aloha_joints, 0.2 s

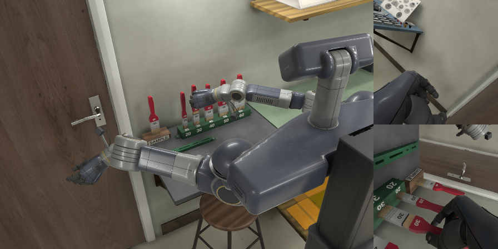R joints 19 72 -76 70 55 -30 -59, 705 27 168, 88 0 -48, -1 100 -2, 4, tips 17 32 125, 16 58 126, 6 44 67, -10 41 60, -22 40 54. L joints 43 93 -131 57 49 -82 -164, 577 606 119, 58 68 -44, 77 -63 4, 18, tips 15 -24 125, 16 -70 126, 6 -44 74, -10 -40 66, -21 -39 59. Torso joints 522. Base. Camera -401 527 959, 74 -30 -60, -42 -90 -7
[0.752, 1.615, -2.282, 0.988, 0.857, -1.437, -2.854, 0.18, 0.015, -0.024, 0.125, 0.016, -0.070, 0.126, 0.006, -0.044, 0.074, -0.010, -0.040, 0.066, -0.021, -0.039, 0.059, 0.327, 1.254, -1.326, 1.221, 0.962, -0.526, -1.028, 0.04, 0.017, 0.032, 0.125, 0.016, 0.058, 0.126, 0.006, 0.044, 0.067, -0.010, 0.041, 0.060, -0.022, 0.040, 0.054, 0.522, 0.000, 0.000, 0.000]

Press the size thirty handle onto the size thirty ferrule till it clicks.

[0.752, 1.615, -2.282, 0.988, 0.857, -1.437, -2.854, 0.18, 0.016, -0.024, 0.125, 0.015, -0.069, 0.126, 0.006, -0.044, 0.074, -0.010, -0.040, 0.065, -0.021, -0.039, 0.059, 0.326, 1.239, -1.329, 1.218, 0.949, -0.517, -1.027, 0.00, 0.017, 0.037, 0.124, 0.017, 0.054, 0.124, 0.006, 0.044, 0.067, -0.010, 0.041, 0.061, -0.022, 0.040, 0.054, 0.522, 0.000, 0.000, 0.000]
